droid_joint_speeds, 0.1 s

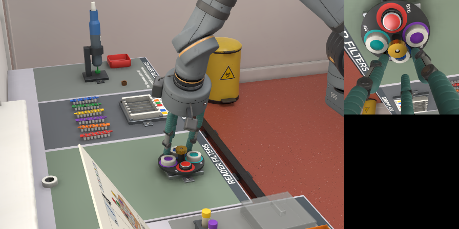R joints -32 48 35 120 -59 31 80, 510 -109 49, 2 -37 -93, 84 52 -19, 47. Torso joints 667. Camera 824 927 643, -25 -86 -43, -96 28 0

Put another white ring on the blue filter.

[0.80, -0.63, -0.22, 0.07, 1.57, -0.03, -1.60, 0.63, 0.000]
